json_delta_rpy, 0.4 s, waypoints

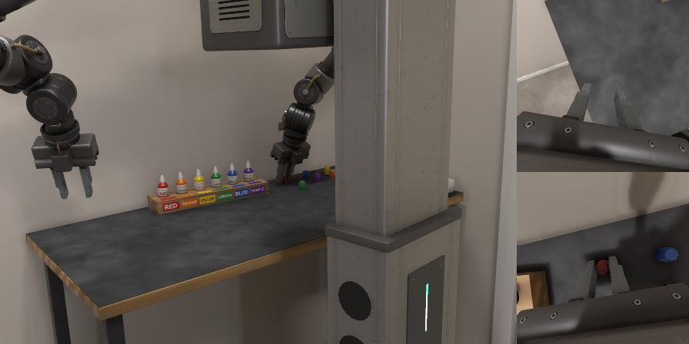R 566 -429 19, 41 -5 -91, -12 -99 0, 21. L 450 274 148, 29 -24 -93, -63 -78 0, 38. Base. Camera -593 719 425, 72 -65 -23, -68 -74 -4

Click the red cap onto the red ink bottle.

{"right": {"position": {"x": 0.1, "y": 0.0, "z": 5.8}, "grip": 0.00}, "left": {"position": {"x": 0.0, "y": 0.1, "z": 0.0}}}
